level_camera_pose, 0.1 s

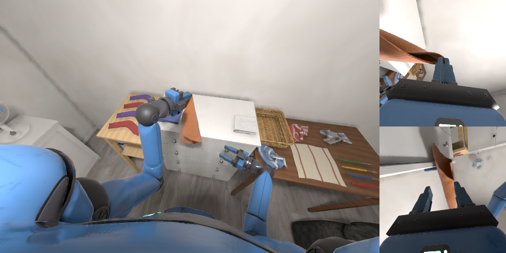R 201 673 346, -79 17 58, -59 0 -81, 55. L -8 355 457, 57 26 78, 15 -97 21, 2. Base. Head 11 52. Camera 1117, 0 78 62, 100 0 0
R550668337421517558441500419055 L498589364557526578515403521002 B500500500 E500500

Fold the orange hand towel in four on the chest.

L498589364557526578515403521000
